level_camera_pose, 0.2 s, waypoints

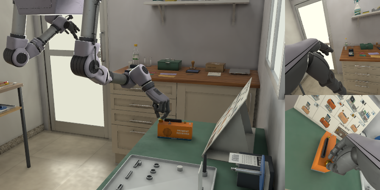R 85 448 1295, -1 100 -1, 89 0 -45, 11, tips 15 34 125, 22 60 125, 5 60 126, -11 40 66, -27 37 59. L -402 98 1798, 45 77 44, 18 41 -90, 96, tips 15 13 123, 26 -106 124, 5 -107 125, -16 -106 122, -40 -102 103. Base. Camera 550, 0 26 97, 100 1 0
R521612574499600499589500455011t500500500i500500500m500500500r500500500l500500500 L400524700545577544518541410096t500500500i500500500m500500500r500500500l500500500 B500500500

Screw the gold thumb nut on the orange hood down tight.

R521612574500600500599500490008t499501500i500498500m500499500 L400525699t499500500i500501500
